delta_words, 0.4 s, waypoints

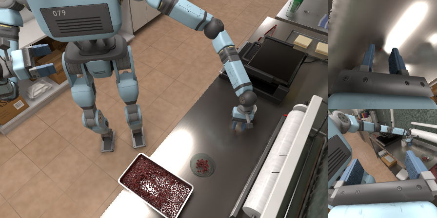R -398 491 585, 90 7 43, 42 5 -90, 94. L 382 955 601, -6 96 -27, -98 -1 20, 34. Camera 1023, 0 80 60, 100 0 0

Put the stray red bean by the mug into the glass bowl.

R right 0 L left 2 down 21 near 1 tipright 1 close 12
